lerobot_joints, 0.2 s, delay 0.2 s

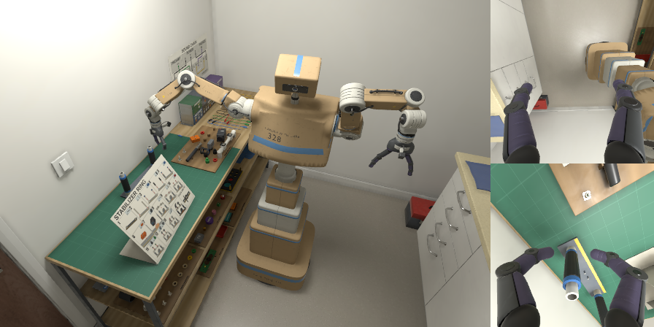R joints 3 116 -57 76 -40 38 21, 139 -728 132, 2 1 -100, 53 85 2, 54, tips 0 -35 134, 0 35 134. L joints 143 -13 81 114 84 55 -109, 222 455 384, 0 0 -100, 0 -100 0, 126, tips 0 75 146, 0 -74 147. Torso joints 525. Base. Camera 1264 183 1164, -72 -25 -65, -33 94 1
{"right_j1.pos": 3.4, "right_j2.pos": 116.4, "right_j3.pos": -56.7, "right_j4.pos": 76.4, "right_j5.pos": -40.2, "right_j6.pos": 37.9, "right_j7.pos": 21.3, "right_grip.pos": 43, "right_thumb_x.pos": 0.0, "right_thumb_y.pos": -35.5, "right_thumb_z.pos": 134.1, "right_index_x.pos": 0.0, "right_index_y.pos": 34.9, "right_index_z.pos": 134.2, "left_j1.pos": 143.1, "left_j2.pos": -13.2, "left_j3.pos": 80.7, "left_j4.pos": 114.3, "left_j5.pos": 83.8, "left_j6.pos": 54.6, "left_j7.pos": -108.8, "left_grip.pos": 100, "left_thumb_x.pos": 0.0, "left_thumb_y.pos": 74.5, "left_thumb_z.pos": 146.0, "left_index_x.pos": 0.0, "left_index_y.pos": -74.1, "left_index_z.pos": 146.5, "t1.pos": 524.7, "forward.pos": 0.0, "left.pos": 0.0, "turn_left.pos": 0.0}

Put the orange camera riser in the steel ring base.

{"right_j1.pos": 3.2, "right_j2.pos": 116.5, "right_j3.pos": -56.6, "right_j4.pos": 76.2, "right_j5.pos": -40.3, "right_j6.pos": 38.3, "right_j7.pos": 21.3, "right_grip.pos": 42, "right_thumb_x.pos": 0.0, "right_thumb_y.pos": -35.1, "right_thumb_z.pos": 133.6, "right_index_x.pos": 0.0, "right_index_y.pos": 34.9, "right_index_z.pos": 134.3, "left_j1.pos": 143.1, "left_j2.pos": -13.2, "left_j3.pos": 80.6, "left_j4.pos": 114.4, "left_j5.pos": 83.7, "left_j6.pos": 54.7, "left_j7.pos": -109.0, "left_grip.pos": 100, "left_thumb_x.pos": 0.0, "left_thumb_y.pos": 74.5, "left_thumb_z.pos": 146.0, "left_index_x.pos": 0.0, "left_index_y.pos": -74.1, "left_index_z.pos": 146.5, "t1.pos": 524.7, "forward.pos": 0.3, "left.pos": 0.1, "turn_left.pos": -0.1}
